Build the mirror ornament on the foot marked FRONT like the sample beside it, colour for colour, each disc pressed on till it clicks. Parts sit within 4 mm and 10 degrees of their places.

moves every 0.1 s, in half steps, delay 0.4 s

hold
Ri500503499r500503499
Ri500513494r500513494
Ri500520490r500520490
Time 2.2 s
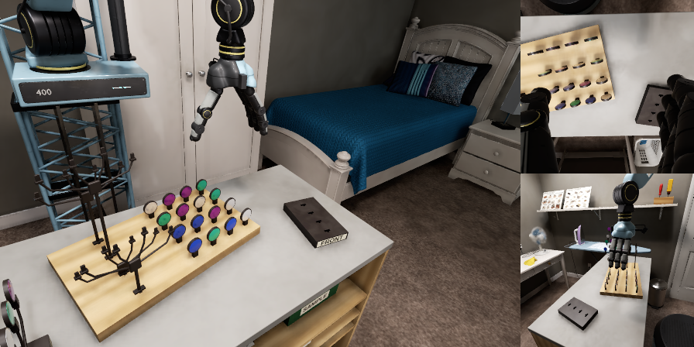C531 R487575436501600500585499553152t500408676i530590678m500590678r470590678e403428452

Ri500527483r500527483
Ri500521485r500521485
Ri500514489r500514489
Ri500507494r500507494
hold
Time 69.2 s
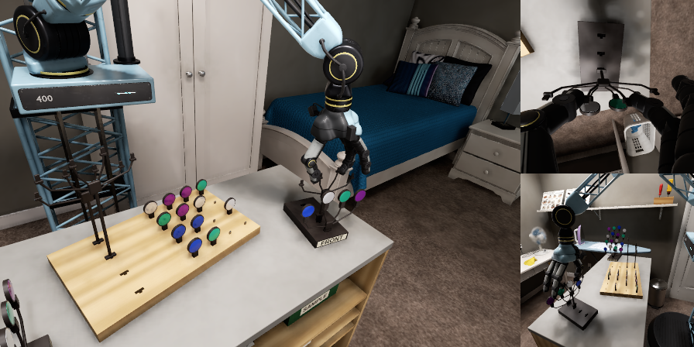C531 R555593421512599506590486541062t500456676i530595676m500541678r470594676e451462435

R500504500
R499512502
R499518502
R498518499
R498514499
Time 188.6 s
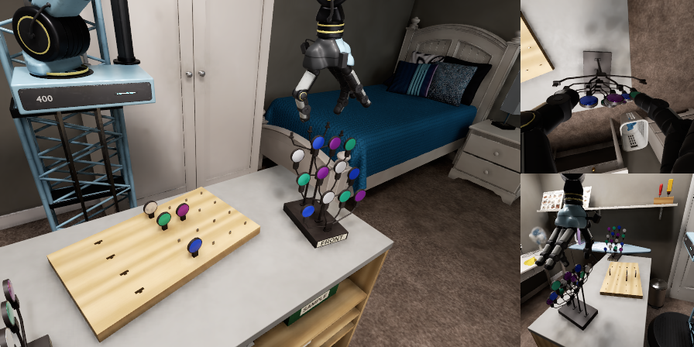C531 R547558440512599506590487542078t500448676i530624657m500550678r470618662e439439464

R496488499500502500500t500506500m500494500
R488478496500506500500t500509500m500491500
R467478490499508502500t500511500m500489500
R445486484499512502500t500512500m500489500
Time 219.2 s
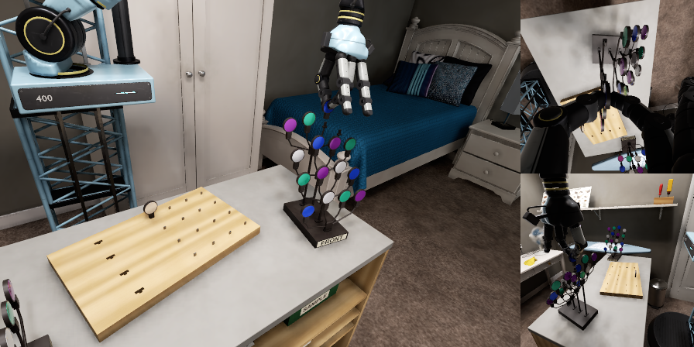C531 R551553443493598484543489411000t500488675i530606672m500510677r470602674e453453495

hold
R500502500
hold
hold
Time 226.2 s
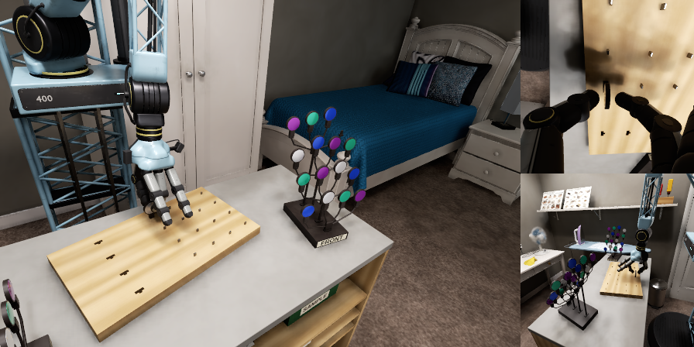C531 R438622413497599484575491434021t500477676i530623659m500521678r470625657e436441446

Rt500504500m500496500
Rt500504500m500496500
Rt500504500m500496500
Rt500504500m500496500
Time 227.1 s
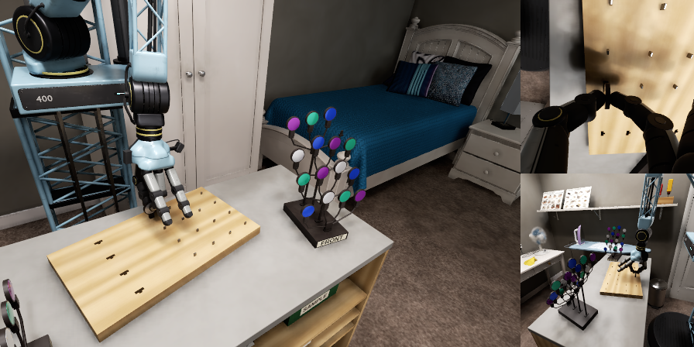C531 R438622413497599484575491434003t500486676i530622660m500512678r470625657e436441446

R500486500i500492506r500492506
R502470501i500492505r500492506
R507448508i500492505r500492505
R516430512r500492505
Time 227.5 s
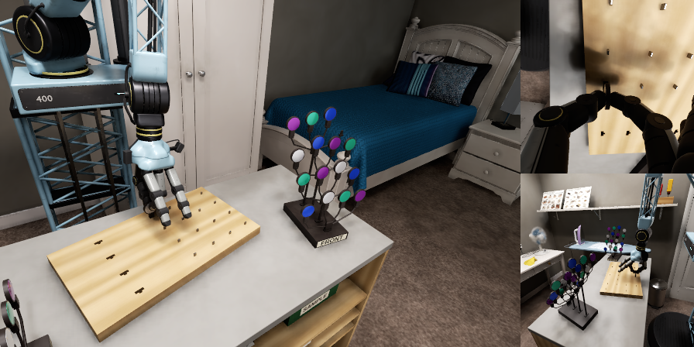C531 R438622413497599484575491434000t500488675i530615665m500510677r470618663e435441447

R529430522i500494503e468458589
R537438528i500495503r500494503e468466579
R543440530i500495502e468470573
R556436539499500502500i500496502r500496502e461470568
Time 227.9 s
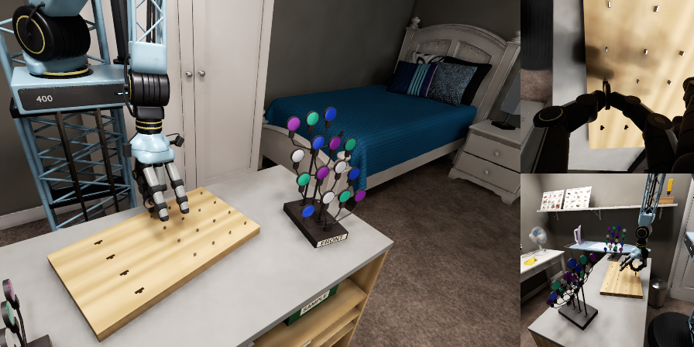C531 R440614414498599484575491434000t500488674i530605672m500510677r470607670e430433458

R566434549r500496502e458472559
R575436554i500497501r500496502e464478558
R576440555e472486554
R578444559
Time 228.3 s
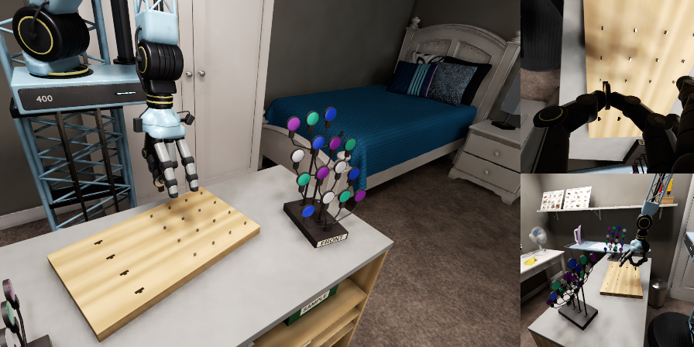C531 R447602419498599484574491434000t500488674i530600674m500510677r470601674e425428470

R578446559500502500500
R580448557500506500500i500499500r500498500
R581448558500508500500
R582448557500510500500
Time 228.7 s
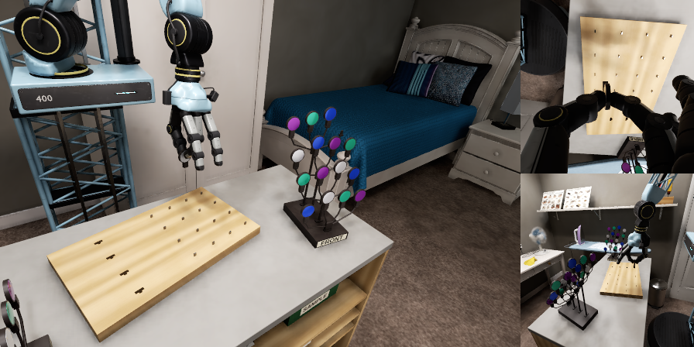C531 R462588430497599484574491434000t500488674i530595676m500510677r470597676e417423483

R582446554500510500500
R583448552500510500500
R586450549501510498500
R590450547501512498500e527520528
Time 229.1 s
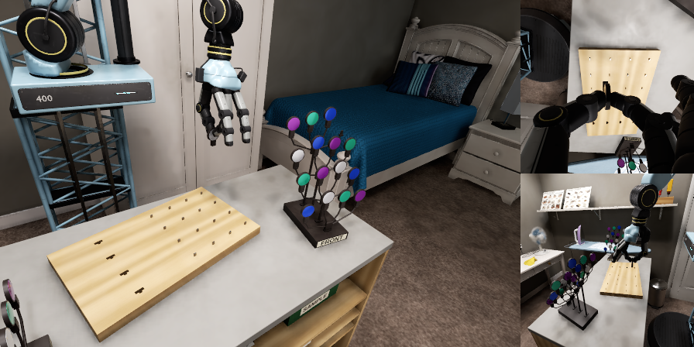C531 R479577443497599484572491431000t500488674i530594676m500510677r470594676e414422491

R592452541502512501500e537526528
R597456538500512500500e545530524
R600458530500512500500e551534518
R603462520501512498500e558540513
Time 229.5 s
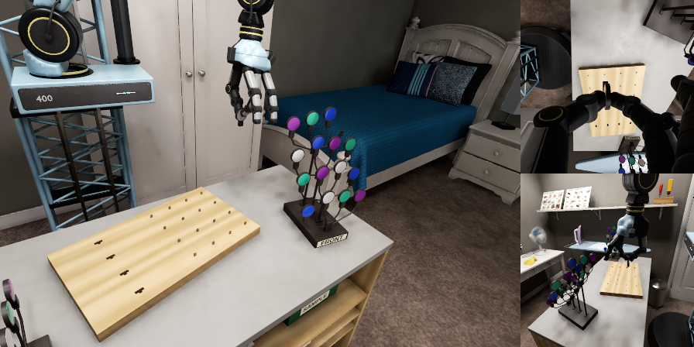C531 R499564456495599484566491425000t500488674i530594676m500510677r470594676e418425499

R606468509501512498500
R608476493501512498500
R607484478500510500500
R605494464500510500500
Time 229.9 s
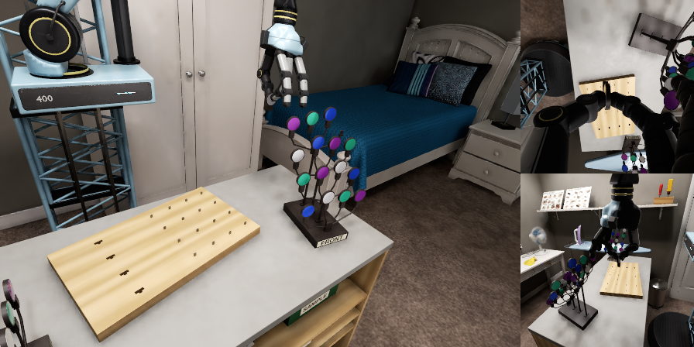C531 R517555463493599485559492420000t500488674i530594676m500510677r470594676e425430502

R604502455500510497500
R599512452500510497500
R589522454500508497500
R566536465500506497500
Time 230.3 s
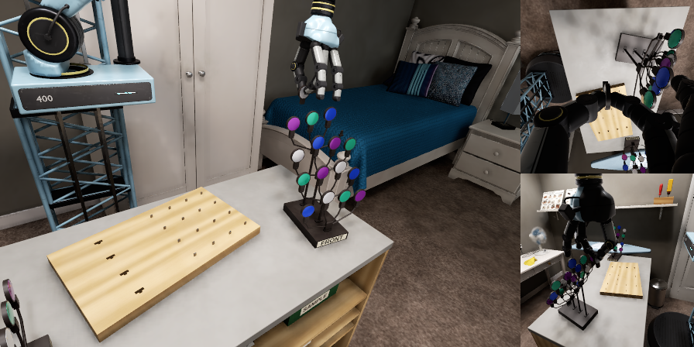C531 R540549463492599486552492415000t500488674i530594676m500510677r470594676e441442502

R544542478501504498500
R518534489
R505522494500502497500
R498510499
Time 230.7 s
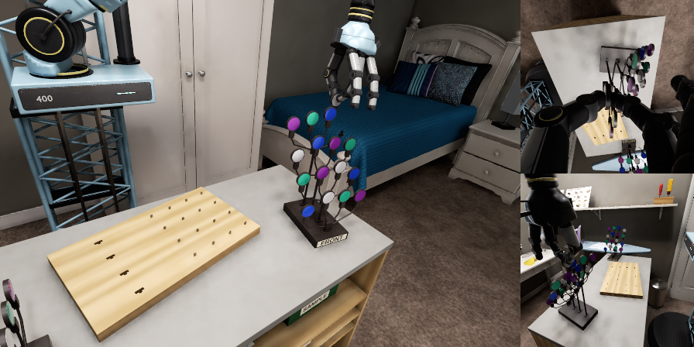C531 R561551453491599486546491411000t500488674i530594676m500510677r470594676e459459494

hold
hold
R500506497
R497514498
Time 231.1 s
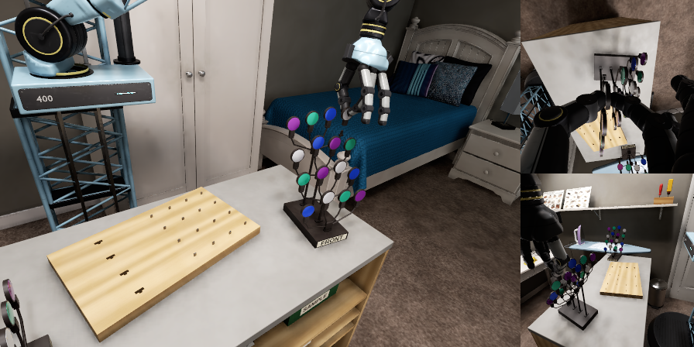C531 R567559450491599486543492410000t500488674i530594676m500510677r470594676e464467491

R497516498
R498512499e504506508
R500510500
R499510502
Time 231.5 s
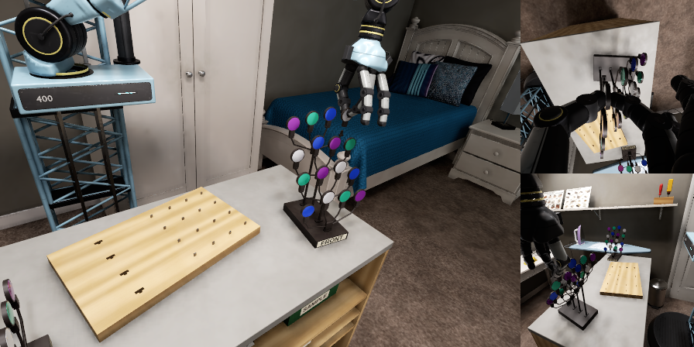C531 R567560450491599486543491410000t500488674i530594676m500510677r470594676e464467491

R498508499
hold
hold
hold
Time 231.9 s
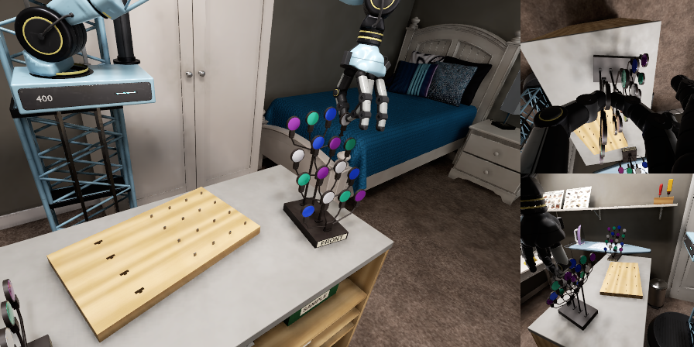C531 R567563450491599486543491410000t500488674i530594676m500510677r470594676e465468492

hold
R497500498
R497492498
R497488498
R498484499
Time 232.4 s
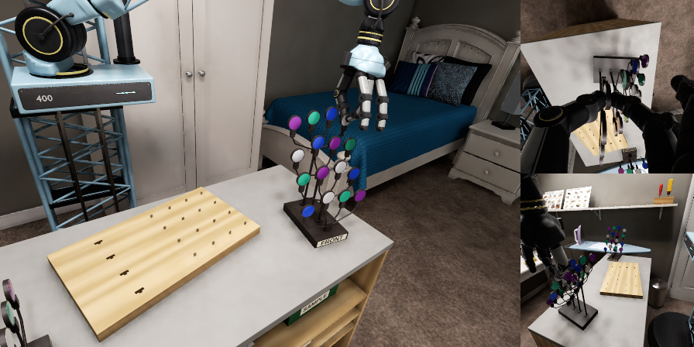C531 R567563450492599486543491410000t500489674i530594676m500511677r470594676e465468492

R500486500
R500490500
hold
hold
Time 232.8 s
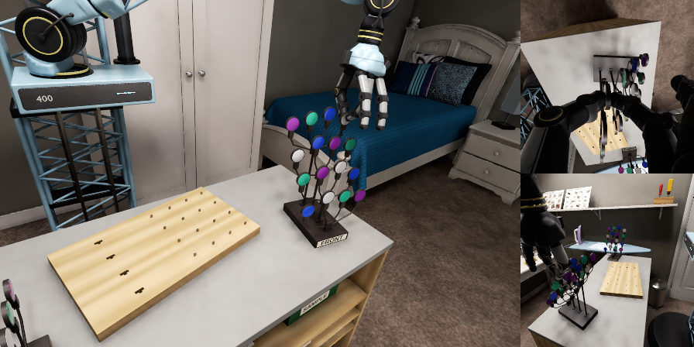C531 R567562450491599486543491410000t500489674i530594676m500511677r470594676e465468492

hold
hold
R497506500497500498500
R495512504492500497500
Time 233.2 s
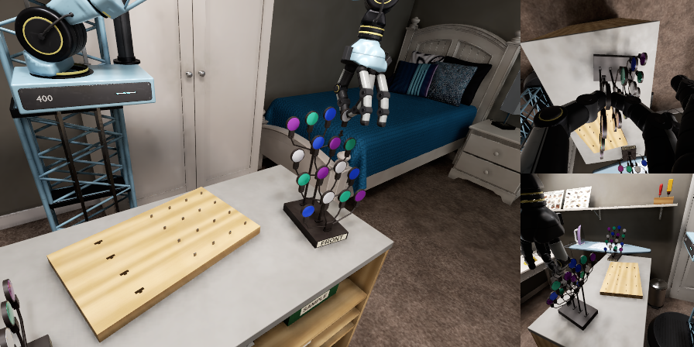C531 R567559450491599486543491410000t500489674i530594676m500511677r470594676e464467492

R496512505
R499510504t500524487m500460474
R500512497
R500512497
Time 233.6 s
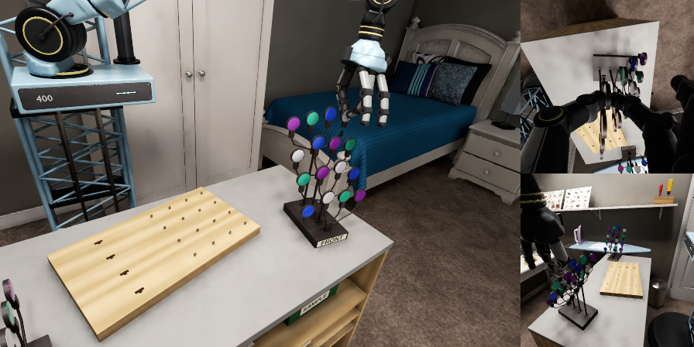C531 R567560450492599485543490410000t500489674i530594676m500511677r470594676e464467493

R500506500
hold
hold
hold
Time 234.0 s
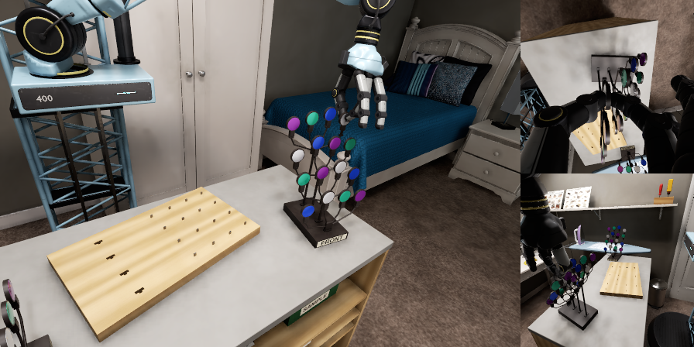C531 R566563450493598483543488411000t500488674i530594676m500510677r470594676e464467495

R498504499
R500510497
R498512499
R498512499
R497514500
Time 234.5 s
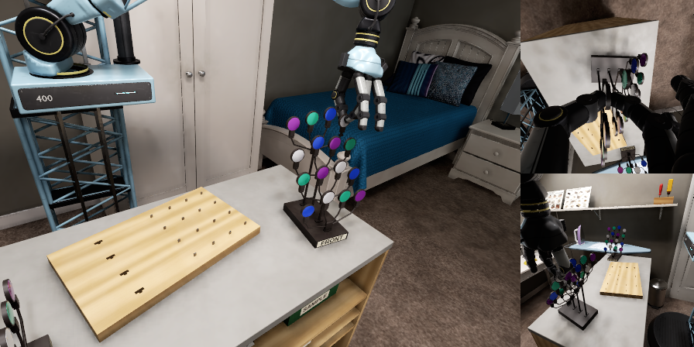C531 R566564450493598483543488411000t500488674i530594676m500510677r470594676e464467495

R498518499
R497518498
R497514498
R497506498
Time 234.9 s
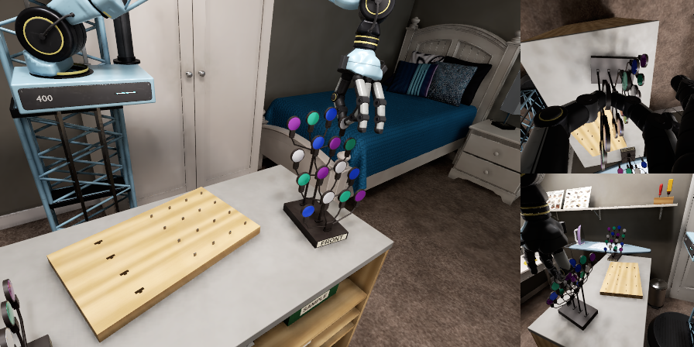C531 R567565450493598483543487411000t500489674i530594676m500510677r470594676e465468495

R498500499
R497494500
R497492500
R499492502
hold
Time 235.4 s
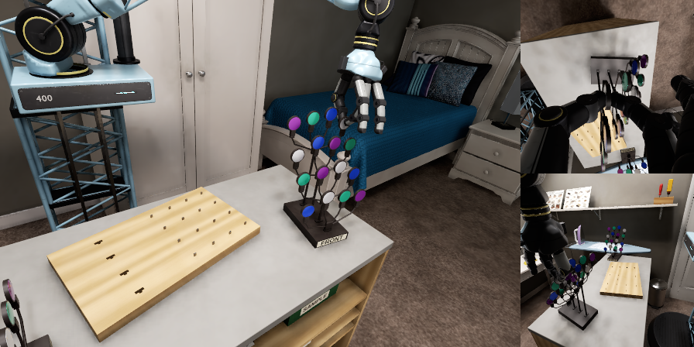C531 R567566450493598483543487411000t500489674i530594676m500511677r470594676e465468495

hold
hold
R498500499t500513494m500478489
R500502497t500500499m500499500
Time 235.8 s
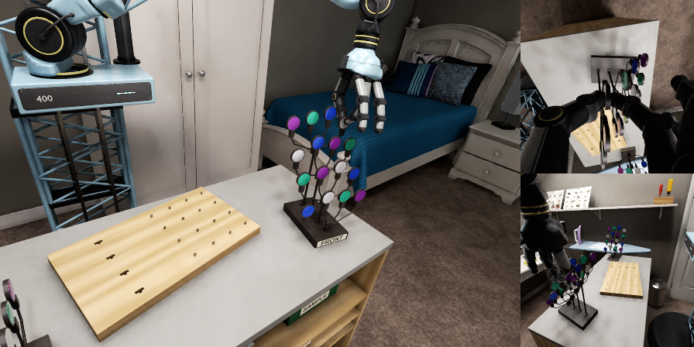C531 R566565450493598483543488411000t500488674i530594676m500510677r470594676e464467494

R501502498t500499500m500501500
R500498500
R499488502t500500499m500500499
R497472500t500499500i500502499m500500499r500502499
R498446499t500495500i500504498m500504500r500504498
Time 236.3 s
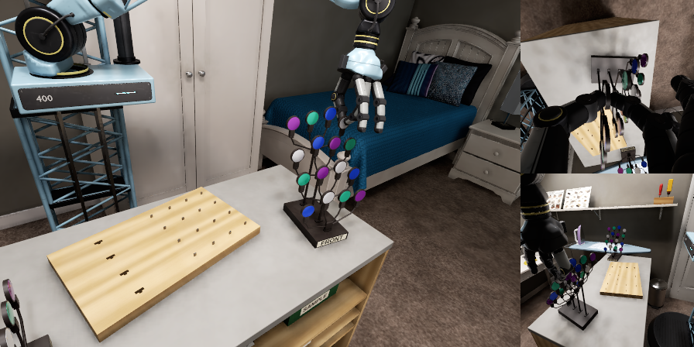C531 R566565450493598483543488411001t500487675i530594676m500511677r470594676e464467494

R496424499t500489500i500517491m500510500r500516491
R479412502t500487501i500520489m500512501r500520489
R461414506t500487501i500516490m500513501r500516490
R451430508t500487501i500513491m500512501r500514490e454446518
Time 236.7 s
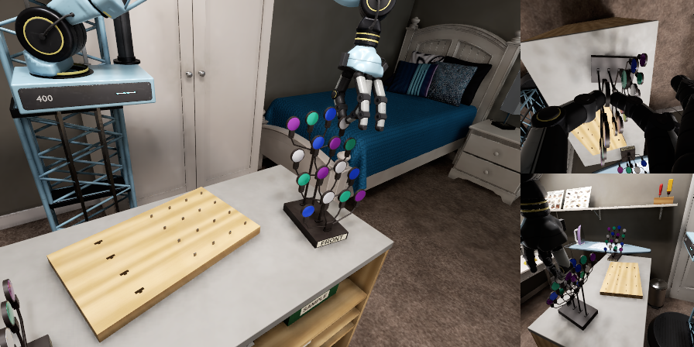C531 R566562450493598483543488411004t500486675i530594676m500513677r470595676e464467494

R452450507500500500500t500487500i500510492m500512500r500510492
R464472505t500490500i500508494m500509500
R476484502m500506500r500504497
hold
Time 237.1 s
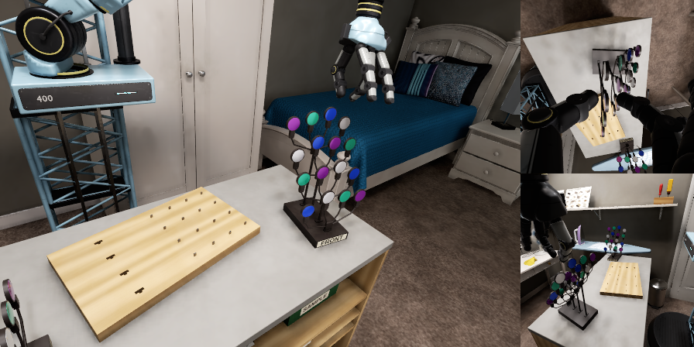C531 R562545451493598483543487411028t500474675i530613666m500525678r470614666e458458494

R497498500
R500500500t500499500
hold
hold
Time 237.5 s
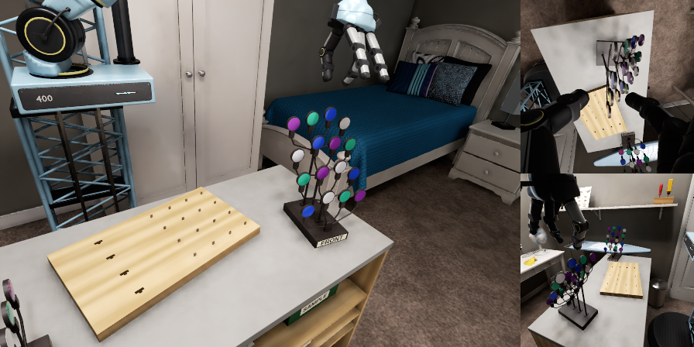C531 R554538452494598483543487411053t500461676i530625657m500537678r470624657e450449497

hold
hold
hold
hold
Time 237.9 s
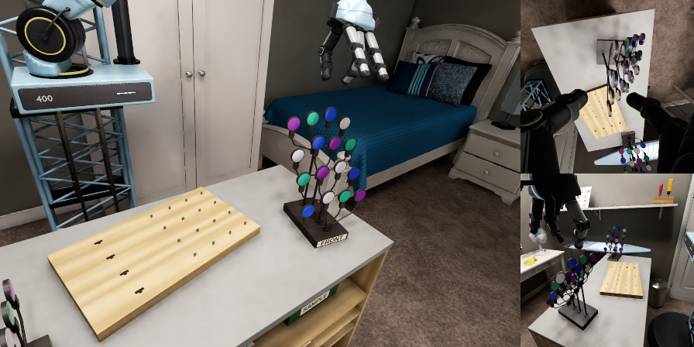C531 R554538452493598483543487411054t500460676i530625657m500538678r470625657e450449497

hold
hold
hold
hold
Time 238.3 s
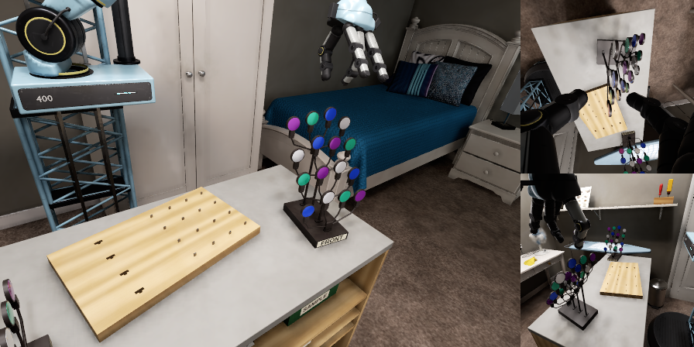C531 R554538452493598483543487411054t500460676i530625657m500538678r470625657e450449497

hold
hold
hold
hold
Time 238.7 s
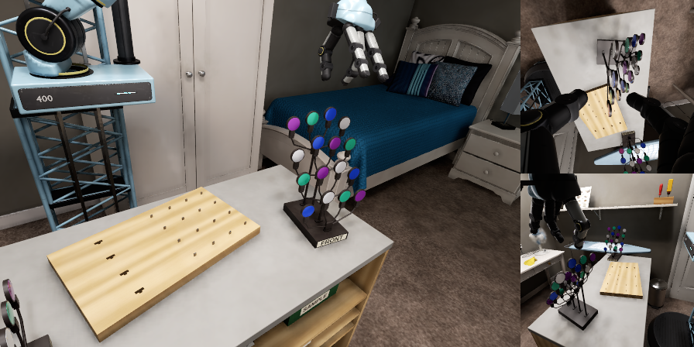C531 R554538452493598483543487411054t500460676i530625657m500538678r470625657e450449497

done
